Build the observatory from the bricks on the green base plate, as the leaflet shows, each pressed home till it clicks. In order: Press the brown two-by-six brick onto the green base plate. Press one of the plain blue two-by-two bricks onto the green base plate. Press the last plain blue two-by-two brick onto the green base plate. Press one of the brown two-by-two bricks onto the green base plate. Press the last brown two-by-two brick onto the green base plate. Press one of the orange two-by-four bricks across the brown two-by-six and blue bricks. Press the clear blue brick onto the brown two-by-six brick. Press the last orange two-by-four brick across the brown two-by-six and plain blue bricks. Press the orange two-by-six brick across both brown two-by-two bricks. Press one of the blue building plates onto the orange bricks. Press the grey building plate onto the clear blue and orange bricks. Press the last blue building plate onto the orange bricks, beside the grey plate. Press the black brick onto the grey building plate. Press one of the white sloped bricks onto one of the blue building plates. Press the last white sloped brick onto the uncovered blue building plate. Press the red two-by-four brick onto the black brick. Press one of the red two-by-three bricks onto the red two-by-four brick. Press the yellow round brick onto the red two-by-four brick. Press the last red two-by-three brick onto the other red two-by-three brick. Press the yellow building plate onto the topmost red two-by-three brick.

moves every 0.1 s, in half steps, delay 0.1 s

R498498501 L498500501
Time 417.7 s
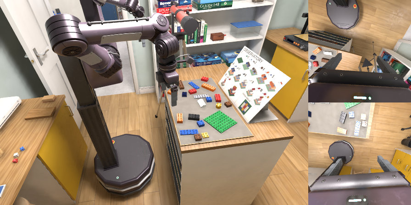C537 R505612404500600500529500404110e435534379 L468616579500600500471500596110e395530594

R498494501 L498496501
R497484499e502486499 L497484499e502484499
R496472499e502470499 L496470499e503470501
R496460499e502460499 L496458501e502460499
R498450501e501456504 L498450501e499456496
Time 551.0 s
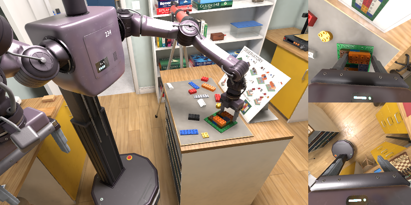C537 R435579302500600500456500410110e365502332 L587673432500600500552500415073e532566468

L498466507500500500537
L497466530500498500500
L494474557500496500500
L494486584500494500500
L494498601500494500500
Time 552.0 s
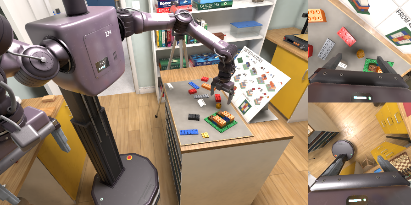C537 R435579302500600500456500410110e366502332 L585667470500600500559500419110e527560501

L491510606500492500500
L493508606500494500500
L491508606500494500500
L492508602500492500500
L491508594500492500500
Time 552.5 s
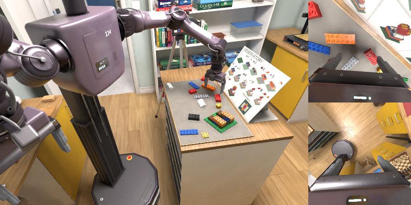C537 R435579302500600500456500410110e366502332 L583670500500600500565500424110e521560511

L495504573
L496502552500498500500
L496500527
L496498508502498499500
hold
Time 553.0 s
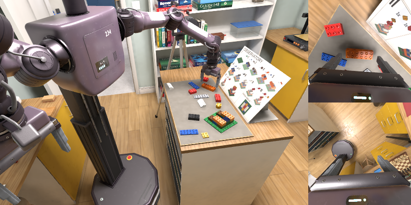C537 R435579303500600500456500410110e366502332 L582672515500600500567500426110e519561514

hold
hold
hold
L497498497
hold
hold
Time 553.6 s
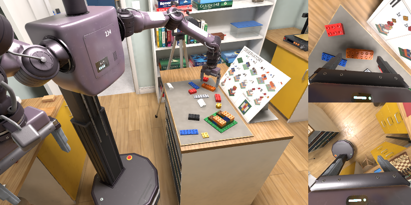C537 R435579303500600500456500410110e366502332 L582671515500600500568500426110e519560514

hold
L495506497
L495516497
L497524497
L499526498
L498524501
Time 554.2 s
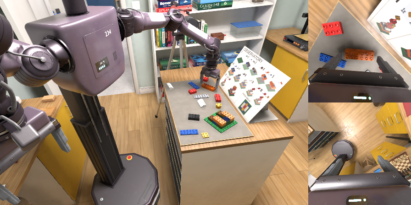C537 R435579303500600500456500410110e366502332 L582676514500600500568500426110e520563511

L498516501
L496506499
hold
hold
L498498501500500500471
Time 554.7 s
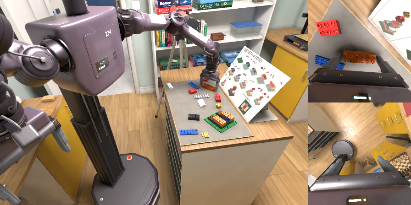C537 R435579303500600500456500410110e366502332 L582679514500600500568500426110e520565510

hold
L497498499
hold
hold
hold
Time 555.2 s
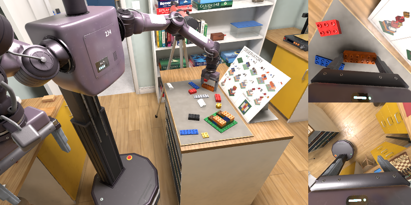C537 R435579303500600500456500410110e366502332 L582679514500600500568500426095e520565510

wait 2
L498496501
L497490499500498500500
L496478489500490500500
L494466475500480500500
L491464454500470500500
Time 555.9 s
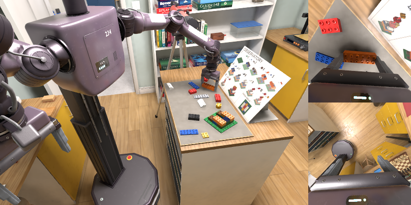C537 R435579303500600500456500410110e366502332 L582675511500600500573500432095e519563513

L489468436500464500500
L489474430500462500500e503484497
L490480425500464500500e506492492
L491486423500464500500e508502487
L487490424500462500500e511504484
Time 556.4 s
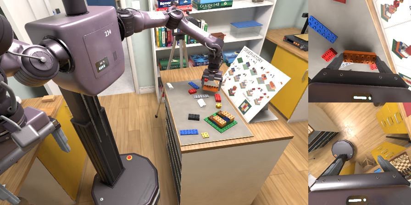C537 R435579302500600500456500410110e366502332 L580669492500600500592500462095e520560513

L490490425498462501500
L488490426498462501500
L488492426500462500500
L488492426500464500500
L489492423500464500500
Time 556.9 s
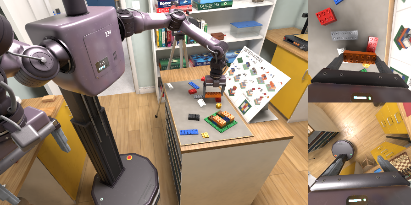C537 R435579302500600500456500410110e366502332 L577667471500600500600500497095e523562507

L490490425500462500500
L490490425500462500500
L488490426500462500500
L488492426500462500500e520506451
L489494428500464500500
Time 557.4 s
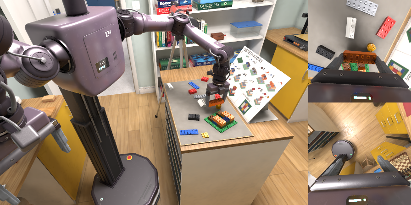C537 R435579302500600500456500410110e366502332 L575665450500600500594500533095e527564497

L491502435500466500500
L491512448500470500500
L494520470498484501500
L497526492
L499520504499500498500
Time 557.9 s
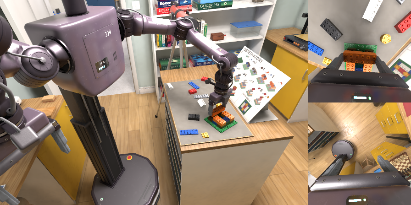C537 R435579302500600500456500410110e365502332 L574669438499600500586501552095e529568488

L499510503
hold
L498500501500500500500
hold
hold
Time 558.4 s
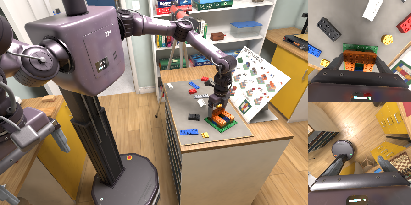C537 R435579302500600500456500410110e365502332 L574670438500600500586500552095e529569488

hold
hold
L499498504
hold
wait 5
L500502500
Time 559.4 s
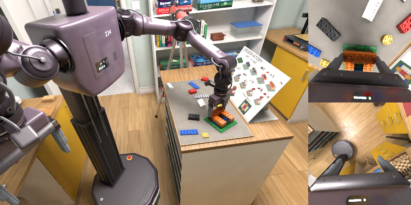C537 R435579302500600500456500410110e365502332 L574670439500600500586500552095e529569488

L501506496
L501508497
L500504500
hold
L500500500
hold
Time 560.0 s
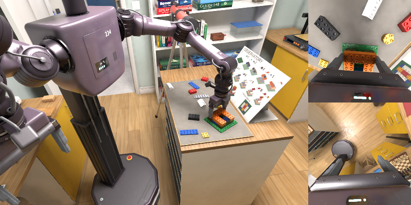C537 R435579302500600500456500410110e366502332 L574672438500600500586500552095e529569487

L499500503
L497500503
L496500501
hold
L498502501
L498508501
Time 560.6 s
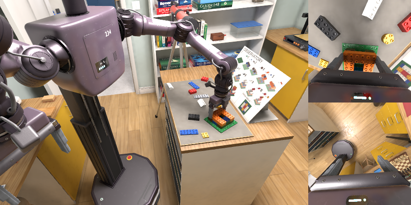C537 R435579302500600500456500410110e366502332 L574672438500600500586500552095e529570487

L498516501
L498520501
L498524501
hold
L499520503
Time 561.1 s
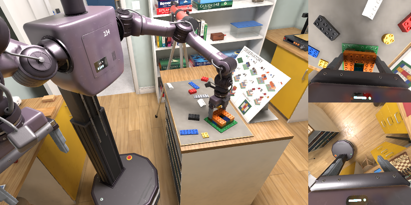C537 R434579302500600500456500410110e366501332 L574673438500600500586500552095e529570486

hold
hold
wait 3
L499508503
L497500503500500500510
L499498503
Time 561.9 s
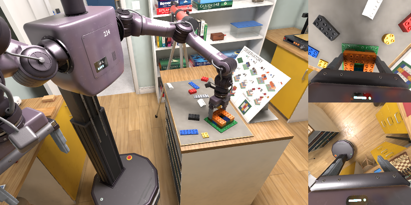C537 R435579302500600500456500410110e366502332 L575673438500600500586500552095e529570486

hold
hold
L496494501
L496480501
L497464505500500500460
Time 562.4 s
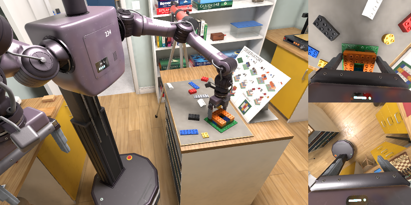C537 R435579302500600500456500410110e365502332 L574672438500600500586500552105e529569487

L495464523500500500460
L490474547500500500460
L487488576500502500500
L483500594e478484566
L479508602500502500500
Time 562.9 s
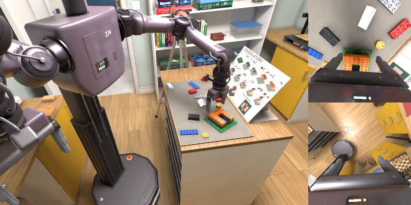C537 R435579302500600500456500410110e365502332 L572666451500600500586500551105e525565502

L481506601500504500500
L481506601500504500460
L483506601500502500466
L481508601500502500500
L479508602500504500500
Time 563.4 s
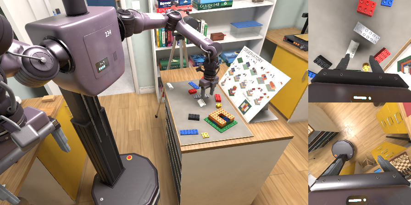C537 R435579302500600500456500410110e366502332 L567668479500600500587500549048e514561519

L481506601
L481506601500502500500
L481506601500502500500
L480506599500504500500
L481506595
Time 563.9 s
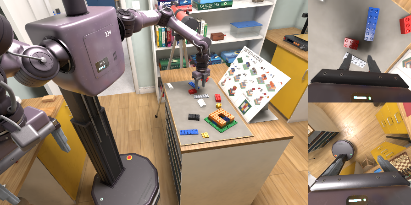C537 R435579303500600500456500410110e366502332 L562670507500600500589500546048e504558530

L483506588500502500500
L487504570
L490500547
L493500523
L496498508
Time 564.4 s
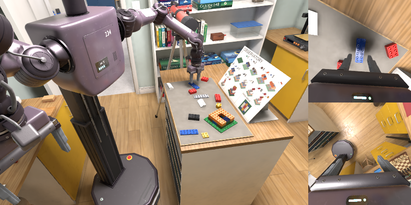C537 R435579303500600500456500410110e366502332 L559671526500600500590500545048e500556533

hold
hold
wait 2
L497498497
L497498497500502500500
hold
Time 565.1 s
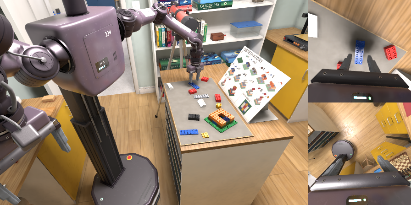C537 R435579303500600500456500410110e366502332 L559671526500600500590500544048e499556533

hold
L497508497
L496518495
L497530497
L497538499
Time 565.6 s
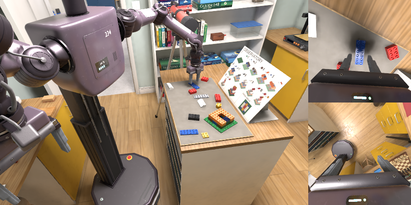C537 R435579303500600500456500410110e366502332 L558674526500600500590500544048e501558531

L497530499
L498518501
hold
L497500499
hold
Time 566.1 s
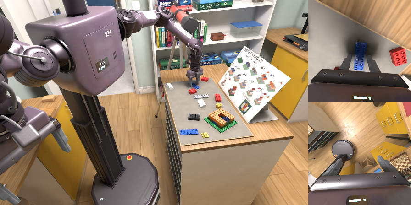C537 R435579303500600500456500410110e366502332 L558681526500600500590500544048e503560530

L497498499500502500469
hold
hold
hold
hold
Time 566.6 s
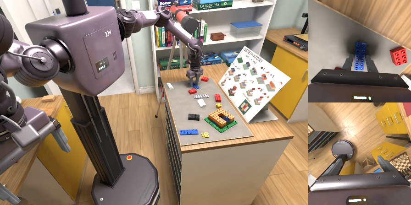C537 R435579303500600500456500410110e366502332 L558681526500600500590500543031e503560530

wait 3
L497496499
L497490499
L499474492
L502460480502498499500
L503458453
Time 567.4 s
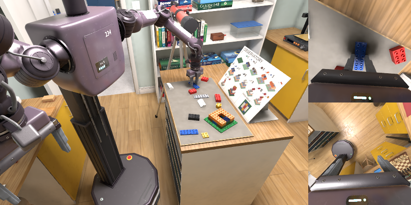C537 R435579303500600500456500410110e366502332 L559677524500600500590500543031e502558531

L506464422500498500500
L510474404e522498484
L512484395500496500500e532504475
L513488393e539510466
L511490393500498500500
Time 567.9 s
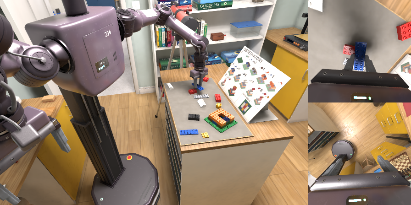C537 R435579302500600500456500410110e366502332 L562670501500600501589500546031e507559526

L509488394498498501500
L511488393498496501500
L513488393
L511488393500498500500
L512488395e544508435
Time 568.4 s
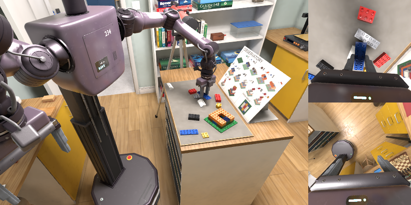C537 R435579302500600500456500410110e366501332 L566667471500600500588500548031e519563513

L512488395500496500500
L512490395
L511494393500498500500
L512498397499498498500
L509500406499498498500
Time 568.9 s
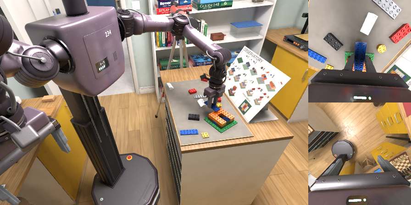C537 R435579302500600500456500410110e366502332 L570665441500600500586500550031e529566492

L506506429499498498500
L504512454500498500500
L502510480
hold
hold
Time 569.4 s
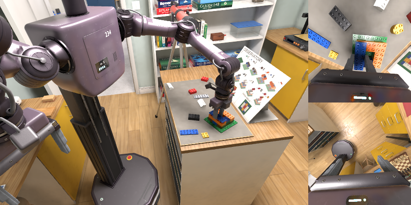C537 R435579302500600500456500410110e365502332 L572667427500600500586500552031e531569481

L497498503
hold
hold
hold
hold
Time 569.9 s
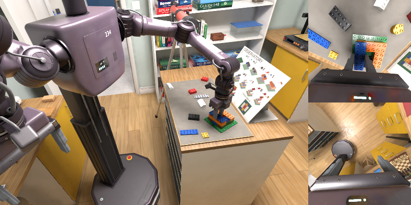C537 R435579302500600500456500410110e366502332 L571667427500600500586500552031e531569481

hold
hold
hold
L499500504
hold
hold
L499498503
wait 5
L498502501
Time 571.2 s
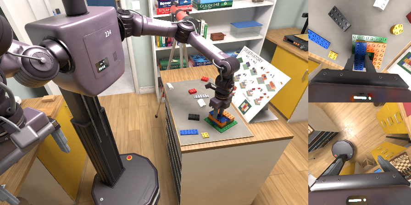C537 R435579302500600500456500410110e366502332 L572667427500600500586500552031e531569482

L500506500500498500500
L498506501
L498504501
hold
L500500500
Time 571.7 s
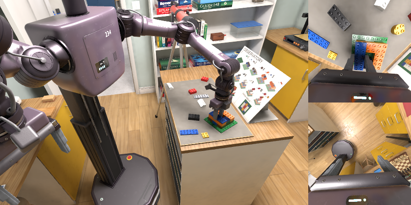C537 R435579302500600500456500410110e366502332 L572668427500600500585500552031e531569481

L501500502
L499500504
hold
L497500503
hold
L499502503
L499508503
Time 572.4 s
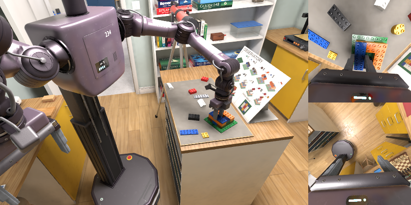C537 R435579302500600500456500410110e366502332 L572668427500600500585500552031e531569481

L499516503
L499520503
L499524503
L499526503
hold
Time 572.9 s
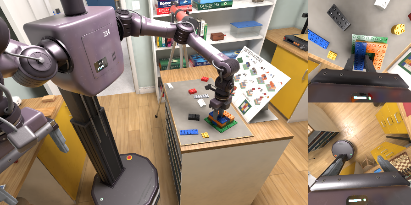C537 R434579302500600500456500410110e366502332 L572669427500600500585500552031e531570480

hold
L499512503
L497500503500500500510
L497498503
hold
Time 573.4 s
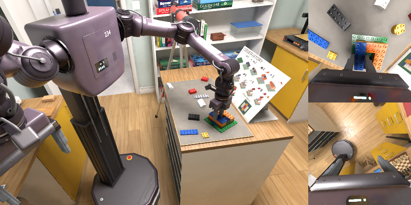C537 R436579302500600500456500410110e366502332 L572669427500600500585500552036e531570481

hold
L496494501
L498484501
L498476501e504484499
L499482503
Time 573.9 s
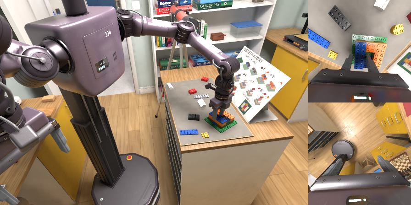C537 R435579302500600500456500410110e365502332 L572666427500600500585500552041e531568482

hold
hold
L499498503500500500471
hold
hold
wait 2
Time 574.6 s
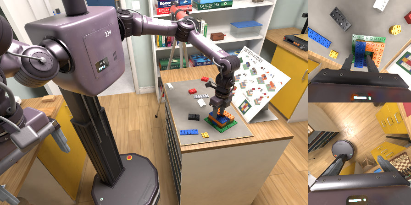C537 R435579302500600500456500410110e365502332 L572665427500600500585500552029e531567482

hold
hold
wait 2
L499504503
L499510503
L496516501
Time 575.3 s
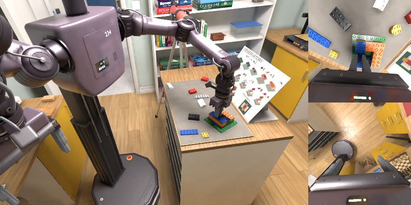C537 R435579302500600500456500410110e365502332 L572666427500600500585500552012e531568482

L498518501
L498526501
L499534503
hold
hold
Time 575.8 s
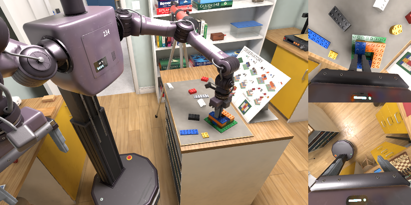C537 R434579302500600500456500410110e366502331 L572667427501600501585499552012e531568480

L504502501
hold
L503504501
hold
hold
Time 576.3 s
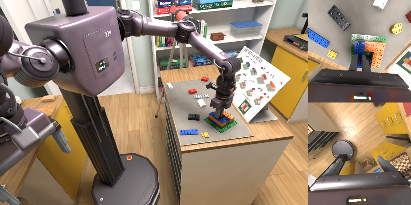C537 R435579302500600500456500410110e366502332 L573667427500600500585500552012e531568480

L497500503
L497496505500500500540
L496488518499504498540
L495480535499510498540
L492484564498516501540
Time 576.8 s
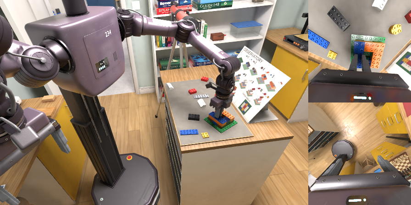C537 R435579302500600500456500410110e365502332 L572666430501600500587499550012e530567485

L488494586498518501540
L487506599500520500540
L485512602500524500540
L486514604500524500540
L486514604500524500540
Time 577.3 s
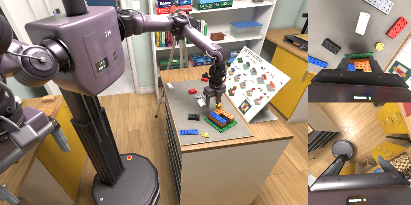C537 R435579302500600500456500410110e366502332 L569666454501600500595499532072e523564506

L485514602500522500531e470484554
L485516602500522500500
L488514597500522500500
L486514591500520500500
L490510571500516500500
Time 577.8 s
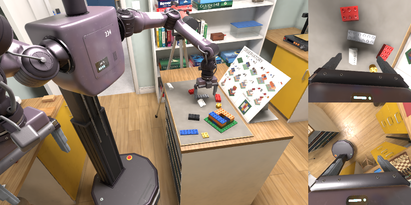C537 R435579302500600500456500410110e366502332 L565670482500600499599500511110e514560520

L494506551500512500500
L496502527
hold
hold
hold
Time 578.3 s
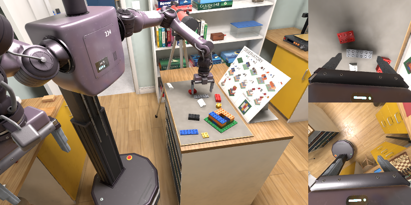C537 R435579302500600500456500410110e366502332 L564672492500600499600500504110e511560523

hold
L497498497
hold
hold
L497498499
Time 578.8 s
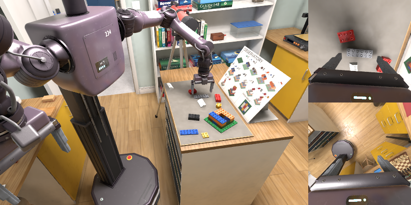C537 R435579302500600500456500410110e366502332 L564672491500600499600500504110e511560523

hold
hold
L498508501
L497518499
L496530499
L496538501
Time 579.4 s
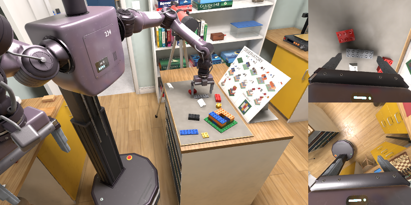C537 R435579302500600500456500410110e366502332 L564676491500600499600500504110e512562521

L498532501
L498518501
hold
L498500501
L498500501499500498471
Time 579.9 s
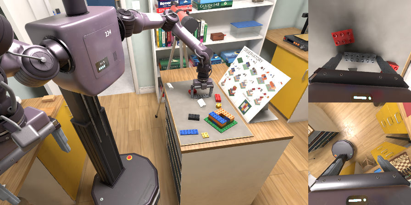C537 R435579302500600500456500410110e366502332 L564681491500600499600500504110e514564519

hold
hold
hold
hold
hold
